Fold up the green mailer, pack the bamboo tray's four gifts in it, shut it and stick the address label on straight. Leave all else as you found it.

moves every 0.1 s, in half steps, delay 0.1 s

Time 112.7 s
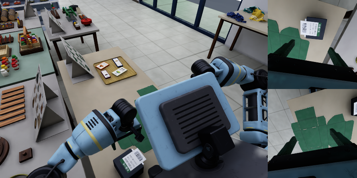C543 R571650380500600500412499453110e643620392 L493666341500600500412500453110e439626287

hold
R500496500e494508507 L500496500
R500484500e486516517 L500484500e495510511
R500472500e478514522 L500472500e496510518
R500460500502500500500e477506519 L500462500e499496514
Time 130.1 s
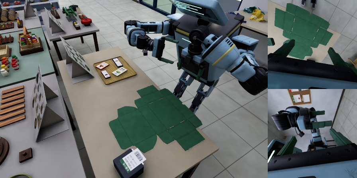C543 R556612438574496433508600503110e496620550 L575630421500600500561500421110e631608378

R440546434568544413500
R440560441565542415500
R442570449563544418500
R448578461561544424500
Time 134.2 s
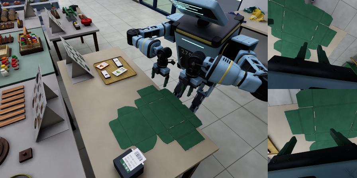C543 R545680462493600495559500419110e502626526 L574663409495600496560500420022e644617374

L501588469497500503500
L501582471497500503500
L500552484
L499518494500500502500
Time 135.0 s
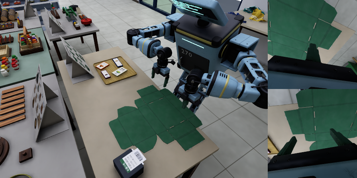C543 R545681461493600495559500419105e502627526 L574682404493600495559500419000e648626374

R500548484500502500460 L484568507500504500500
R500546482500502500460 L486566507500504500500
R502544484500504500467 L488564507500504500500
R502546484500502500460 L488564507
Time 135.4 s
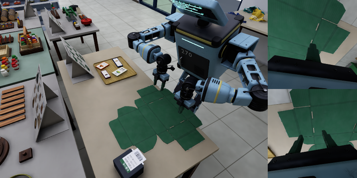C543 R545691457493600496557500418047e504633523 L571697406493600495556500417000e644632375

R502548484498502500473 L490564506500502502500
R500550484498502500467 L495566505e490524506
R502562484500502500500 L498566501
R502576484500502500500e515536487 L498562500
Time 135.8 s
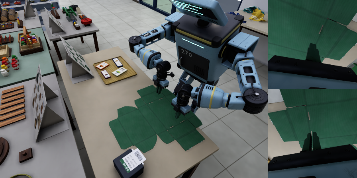C543 R545703454493600495556500417000e506640521 L569711407493600495556500417000e641639376

R502584490e514540493 L500550500
R500580498e513540497 L500536500
R500564502 L500528502
R500542500 L500520500
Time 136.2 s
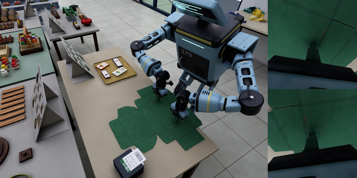C543 R545720453493600495556500417000e509648519 L569720407492600495555500417000e640643378

R500520500 L502512499
hold
hold
R481512504 L484508507
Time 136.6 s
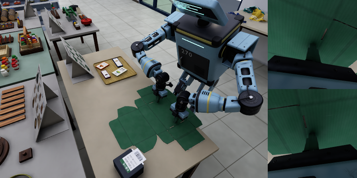C543 R545721453493600495556499417000e509648520 L569720407492600495555500417000e640643378

R459508509500498500500 L466506513500498498500
R440508512 L452506520
R438508512500498502500 L454506520500498500500
R440508512 L457506518500496500500
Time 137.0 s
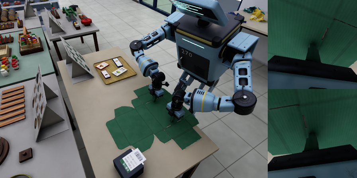C543 R536721454494600495557499418000e506647525 L561720410493600495557499418000e632645380

R442508511500498500500 L457506518
R442508511502496500500e488488524 L457506518502498500500e459502517
R440508512e489488520 L456506520502496500500
R441510513500498502500e491492522 L457506518
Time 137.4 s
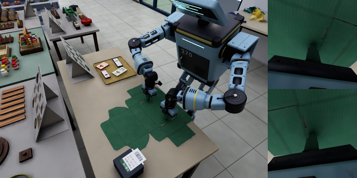C543 R524721456494600495559499419000e504645530 L552720413493600495559500419000e623646384

R441510513500498502500 L457506518500498502500
R441510513 L457506518500498502500
R444510511502498500500 L460506519500498500500
R463510508 L474506512
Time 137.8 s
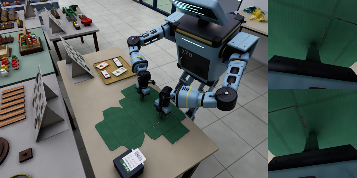C543 R513721459494600495561499420000e502644534 L543720417493600494560500420000e615647389

R482504506 L491500504
R493472511500500502500 L506468499
R496438524 L519434496
R505432550 L549432491
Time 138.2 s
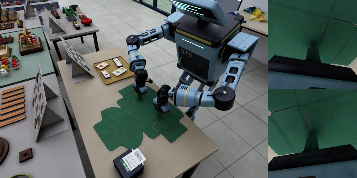C543 R511714461494600494561499421000e500640538 L544713417493600494560500420000e616644387

R510456578e483468572 L579458488e565470460
R512470589 L590472486
R511474591 L592474485
R513478593 L592476485
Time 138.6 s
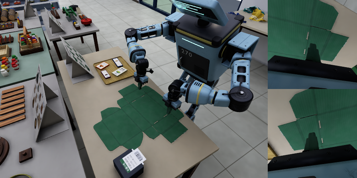C543 R513706479493600494561499421000e497635556 L562705415492600494560500420000e632638379

R510478587 L586478485
R506486553 L553488492
R502496519
L500502498
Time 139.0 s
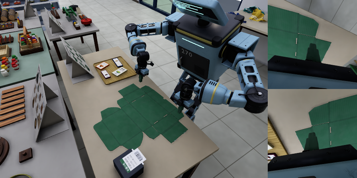C543 R514703492493600494561499421000e498633568 L574702413492600494560500420000e644636376

hold
R503504503 L506504499
R512528528 L533526498
R521556550e508518537 L559554493
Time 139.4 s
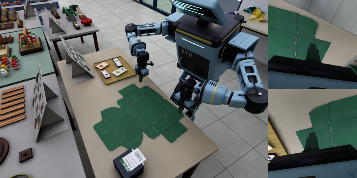C543 R515706494493600495561500421000e498634570 L577705412493600494560500420000e646637375

R519570541500502500500e508524527 L551572494e541522499
R509572521 L528576496
R503560507 L507560497
R501542502 L502544500
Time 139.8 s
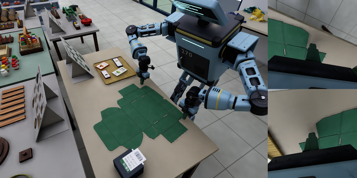C543 R518720500493600495560500420000e500640573 L584720411493600495560500420000e652643376

R500520502 L500520500
hold
hold
R509506490 L493504513
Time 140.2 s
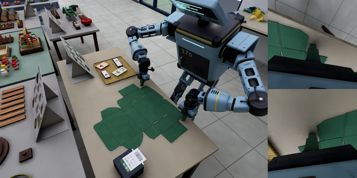C543 R517722500493600494560500420000e500640573 L584721411493600494560500420000e651644376

R515502479 L486500523
R516492477 L485490521
R510478486 L492478508
R512458484 L489460514
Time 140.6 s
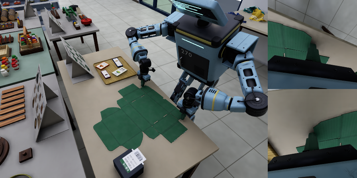C543 R519720498493600496560502420000e499641570 L582719413494600493561498420000e649644376

R515448479e492474490 L485448521
R521448474 L481446528
R524454467 L475454535e469480499
R536470453 L464470547
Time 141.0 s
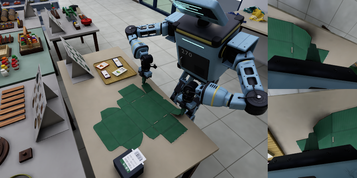C543 R521710495492600496560501420000e498637568 L580709416494600493561498420000e646641376

R546486437 L454486563
R552504428 L447506570
R545506433 L448508562
R544516443e509516426 L458516558
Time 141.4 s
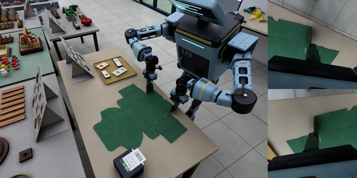C543 R532707480493600495560500420000e498639550 L569707431494600494560499420000e629643381

R541530450e514520433 L463528553e443520532
R530538460e516526450 L469538542e456522529
R521542470e514528466 L479544530e472526522
R514544483e511526480 L488546518
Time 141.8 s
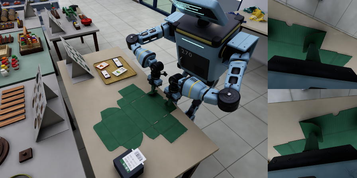C543 R539715472493600495560500420000e501644538 L563715440493600494560500420000e619648387

R508540492 L494540509
R503524497 L497524503
R500508500 L500508500
R494480509 L509480490
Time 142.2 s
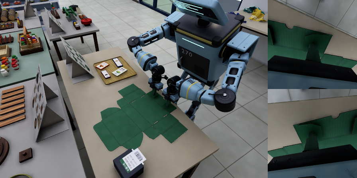C543 R540719470493600495560500420000e502646536 L562719441493600494560500420000e618650388

R482446523 L518448477
R468432542 L531432458
R459446558e479456573 L544444445e561456459
R449466568e484462587 L551464432e578462459
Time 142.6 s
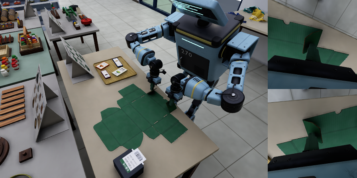C543 R534708479493600494560499420000e498639548 L568707433493600495560500420000e627643381

R449482568 L551482432e582474468
R467494544 L533494456
R488498516
R500502502
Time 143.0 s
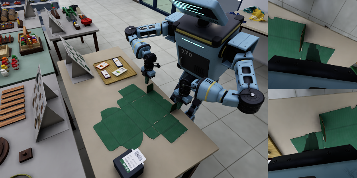C543 R526705488493600494560499420000e497635560 L575705423493600495560500420000e638639377

hold
L500500500
hold
R478502491 L486502480
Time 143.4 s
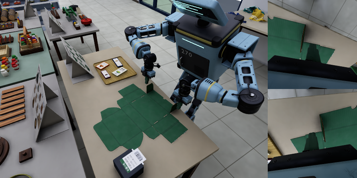C543 R526705488493600495560500420000e497635560 L575705423493600495560500420000e638639377

R437504473 L457504447
R408506462 L438506424
R399506458 L432506416e481490502
R401506458 L433506416e474490504
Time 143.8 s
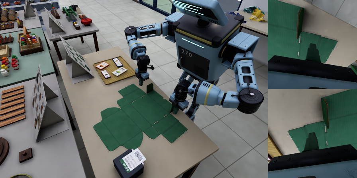C543 R509706481494600495560500420000e497635558 L564706409493600495560500420000e636638377

R403506459 L435504417
R403506459e501496463 L433504418
R402506460 L433506418
R401508460 L433510418
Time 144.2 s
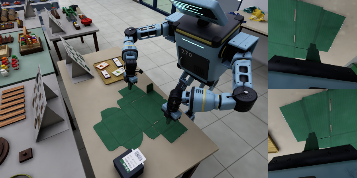C543 R488707472494600495560499420000e497634550 L549707390493600495560500420000e628638380

R404518461 L436518421
R423536467 L449536437
R454562479 L468560460
R480570491 L486568482e474528523
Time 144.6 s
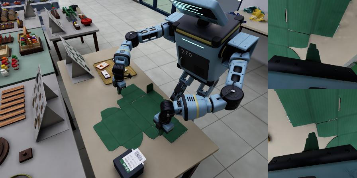C543 R471715465494600495560499420000e500640538 L538714377493600495560500420000e617642386

R495554497 L495554495
R500532500 L498532500
hold
hold
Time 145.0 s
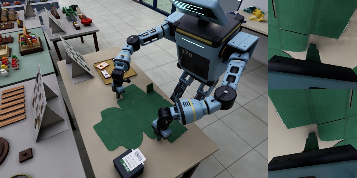C543 R470721464493600494560499420000e502643536 L537721376492600494560500420000e615645388

R505510495 L498506508
R511506490e500496490 L493502513
R514506483500498500500 L487502520
R517504479 L487500520502500500500
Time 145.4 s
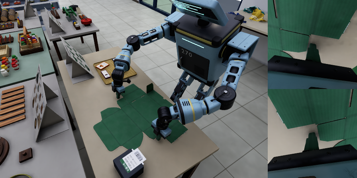C543 R471721463493600495560500420000e502643535 L536721377493600494560499420000e614645389

R514494485 L490490514
R511480490 L494476507
R511460486 L490458514
R517448481 L487448520
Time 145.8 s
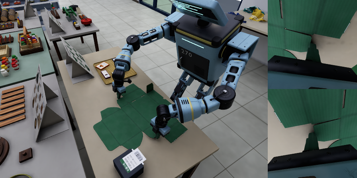C543 R472717462493600495560501420000e501641535 L535716378493600494561499420000e614643388

R521448474 L481448526
R526454467 L476454533
R536470453 L466470547
R547488439e513492452 L455488561e459492525
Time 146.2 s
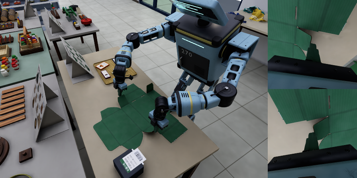C543 R476706456492600495560501420000e501636532 L531705384493600494561499421000e611638389

R556506427 L448506570e450500536
R546508435 L451508560e454504538
R545518441 L455516559e455510543
R541530448 L462530555
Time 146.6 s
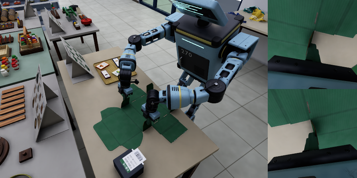C543 R487708442494600495561500420000e506637519 L520708398493600495560500420000e600639397

R532540460 L470540540
R523544471 L479544528
R514544483 L488544518
R509540490 L493540511
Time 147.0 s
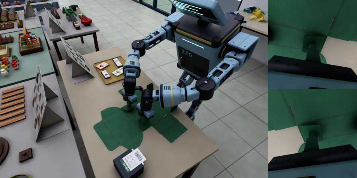C543 R493717435494600495561500420000e512643511 L515717405493600495560500420000e595645405

R503526497 L497526503
R500510500 L500508498
R492482508 L507478489
R482448523 L516446475
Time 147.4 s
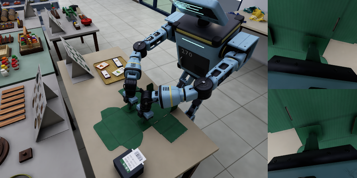C543 R493718436494600495561500421000e512643512 L516717405493600495560500420000e595645405

R468430542e459456550 L531430456e536458445
R459442558e461460559 L544442445
R448466570e464476565 L553466434
R447484568e471488563 L551484432
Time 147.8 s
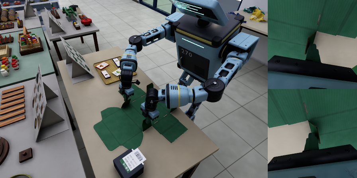C543 R484705447493600494561499420000e504635524 L524705393492600494560500420000e605638393

R467496544 L533496456
R490496514 L510496486
hold
R500502500
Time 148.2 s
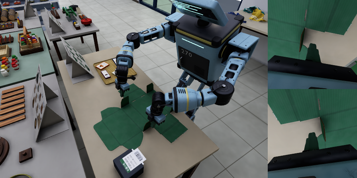C543 R479705453493600494561499421000e501635530 L529704388493600495560500420000e609637390

hold
hold
R502504544502500499500 L541502491500500498500
R506506586503500497500 L582506482503500497500
R506506604503502495500 L600506476503500495500
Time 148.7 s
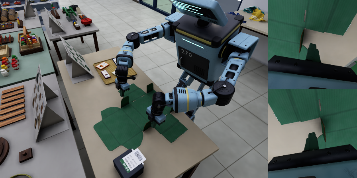C543 R479706459494600496561500421000e499635539 L534705386494600495560500420000e617637385

R507506600503500495500 L600504478503500495500
R505506602503500495500e490490592 L598506478505500495500e588492465
R507506600503500495500 L598508478505500495500e587490471
R508512598503500495500 L598512478503500495500
